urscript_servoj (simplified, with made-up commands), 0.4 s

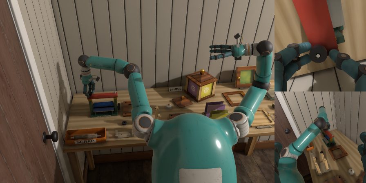R joints 117 66 12 113 118 -85 125, 311 -123 1294, 22 96 -19, 96 -25 -16, 126, tips 0 -75 146, 12 74 147, -12 74 147. L joints 148 36 105 71 -118 -91 -91, 491 565 941, 0 0 -100, -96 28 0, 29, tips 0 24 145, 12 -23 146, -12 -22 146. Torso joints 300. Base. Camera -822 247 1878, 81 1 -58, -1 -100 -3
right: servoj([2.0507, 1.1568, 0.2084, 1.9802, 2.0563, -1.4789, 2.1830])
right: rq_move(0)
right: set_thumb([0.000, -0.075, 0.146])
right: set_index([0.012, 0.074, 0.147])
right: set_middle([-0.012, 0.074, 0.147])
left: servoj([2.5886, 0.6333, 1.8356, 1.2478, -2.0623, -1.5919, -1.5855])
left: rq_move(197)
left: set_thumb([0.000, 0.024, 0.145])
left: set_index([0.012, -0.023, 0.146])
left: set_middle([-0.012, -0.022, 0.146])
set_torso([0.300])
set_base([0.000, 0.000, 0.0000])

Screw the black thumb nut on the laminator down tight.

right: servoj([2.0527, 1.1568, 0.2069, 1.9788, 2.0561, -1.4790, 2.1828])
left: servoj([2.5220, 0.6081, 1.7535, 1.2559, -1.9713, -1.6573, -0.6521])
left: rq_move(198)
left: set_middle([-0.012, -0.021, 0.146])
